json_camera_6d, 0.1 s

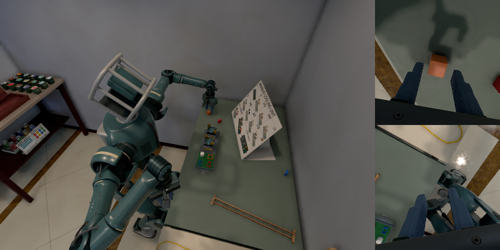R -83 283 772, 2 72 69, -89 33 -32, 31. L 162 -117 1504, 3 72 69, 66 51 -55, 41. Base. Camera 1011, -2 -72 -69
{"right": {"position": [-0.083, 0.283, 0.772], "rotation": [0.454, 0.610, -0.650, -0.891, 0.326, -0.316], "gripper": 0.031}, "left": {"position": [0.162, -0.117, 1.504], "rotation": [0.749, -0.477, 0.461, 0.662, 0.507, -0.552], "gripper": 0.041}, "base": [0.000, 0.000, 0.000]}

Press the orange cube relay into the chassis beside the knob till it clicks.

{"right": {"position": [-0.083, 0.284, 0.772], "rotation": [0.454, 0.610, -0.650, -0.891, 0.326, -0.316], "gripper": 0.031}, "left": {"position": [0.163, -0.104, 1.516], "rotation": [0.748, -0.477, 0.461, 0.663, 0.507, -0.551], "gripper": 0.041}, "base": [0.000, 0.000, 0.000]}
